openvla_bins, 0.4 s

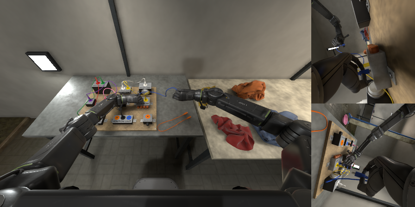R 116 -57 613, -49 -34 80, -87 26 -42, 1, tips 13 29 90, 16 47 91, 5 38 52, -9 35 47, -18 35 43. L -110 -45 775, 50 -32 80, -87 -19 46, 0, tips 13 -30 90, 17 -48 92, 5 -38 53, -8 -36 46, -18 -35 42. Base. Head 0 50. Camera 621, 0 -64 -77

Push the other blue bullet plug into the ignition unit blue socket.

128 128 128 128 128 128 0 128 128 128 128 128 128 128 128 128 128 128 128 128 128 128 128 128 128 128 128 128 1 127 125 126 128 130 127 128 128 128 128 128 128 128 128 128 128 128 128 128 128
